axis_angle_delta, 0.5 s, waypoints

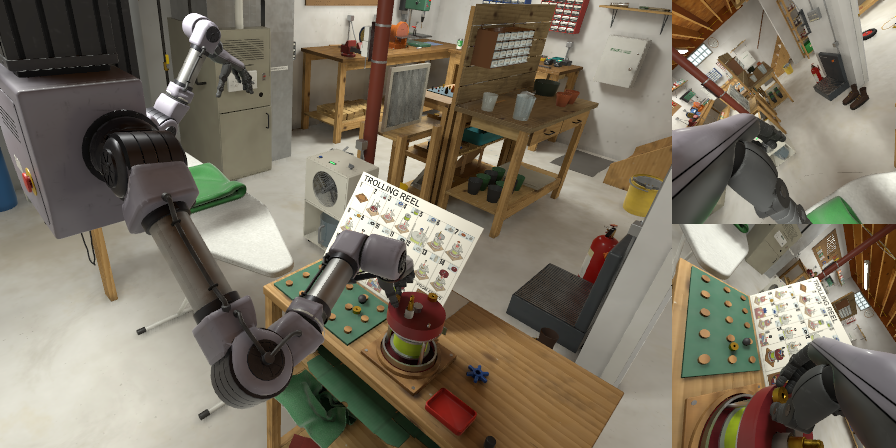R 475 -420 161, 25 -20 -95, 73 68 5, 20, tips 15 30 124, 22 65 125, 5 65 125, -11 40 66, -27 38 59. L 592 424 415, 0 0 -100, -100 0 0, 96, tips 15 12 123, 26 -105 124, 5 -106 125, -16 -106 122, -40 -102 103. Base. Camera -188 -869 805, 61 61 -51, 73 -68 7

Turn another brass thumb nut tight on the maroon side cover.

right position: 0.3 0.0 0.0; rotation: 0.00 0.00 -1.00 63.0; gripper: 0.0; thumb: 0.2 1.7 -0.6; index: -0.1 -1.0 -0.3; middle: 0.0 -0.9 -0.3; ring: 0.0 0.0 -0.5; little: 0.0 0.0 -0.4
left position: 0.0 0.0 0.0; thumb: 0.0 0.0 0.0
base: 0.0 0.0 0.0
